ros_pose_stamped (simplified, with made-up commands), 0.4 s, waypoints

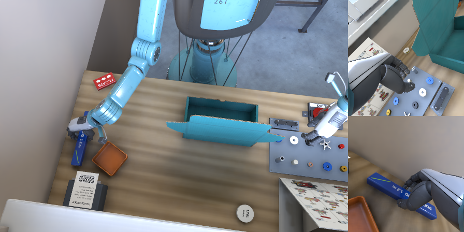R 499 -596 23, 22 -19 -96, -27 -95 13, 31, tips 15 24 124, 21 70 125, 4 70 125. L 601 189 163, -10 -7 -99, -81 59 4, 28, tips 15 -25 124, 21 -68 125, 4 -68 125. Base. Camera 785 -275 969, -33 4 -94, 11 99 0
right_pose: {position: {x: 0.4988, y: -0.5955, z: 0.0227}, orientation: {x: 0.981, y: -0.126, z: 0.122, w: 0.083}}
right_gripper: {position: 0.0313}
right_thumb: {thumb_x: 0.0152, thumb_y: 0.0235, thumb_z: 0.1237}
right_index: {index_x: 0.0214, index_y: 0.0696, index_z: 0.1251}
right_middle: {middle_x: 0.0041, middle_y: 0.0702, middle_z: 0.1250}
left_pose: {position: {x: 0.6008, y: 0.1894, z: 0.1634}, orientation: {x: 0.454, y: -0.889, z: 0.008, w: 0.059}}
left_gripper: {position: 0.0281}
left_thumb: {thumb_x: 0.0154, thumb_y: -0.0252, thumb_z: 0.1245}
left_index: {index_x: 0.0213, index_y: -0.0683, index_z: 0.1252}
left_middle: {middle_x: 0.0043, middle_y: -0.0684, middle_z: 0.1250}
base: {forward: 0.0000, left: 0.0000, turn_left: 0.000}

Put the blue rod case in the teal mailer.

right_pose: {position: {x: 0.4986, y: -0.5954, z: 0.0652}, orientation: {x: 0.981, y: -0.126, z: 0.123, w: 0.083}}
right_gripper: {position: 0.0165}
right_thumb: {thumb_x: 0.0163, thumb_y: 0.0397, thumb_z: 0.1200}
right_index: {index_x: 0.0202, index_y: 0.0576, index_z: 0.1221}
right_middle: {middle_x: 0.0041, middle_y: 0.0632, middle_z: 0.1228}
left_pose: {position: {x: 0.6008, y: 0.1895, z: 0.1635}, orientation: {x: 0.454, y: -0.889, z: 0.008, w: 0.059}}
left_gripper: {position: 0.0284}
left_thumb: {thumb_x: 0.0152, thumb_y: -0.0253, thumb_z: 0.1245}
left_index: {index_x: 0.0213, index_y: -0.0688, index_z: 0.1253}
left_middle: {middle_x: 0.0042, middle_y: -0.0690, middle_z: 0.1250}
base: {forward: 0.0000, left: 0.0001, turn_left: 0.000}
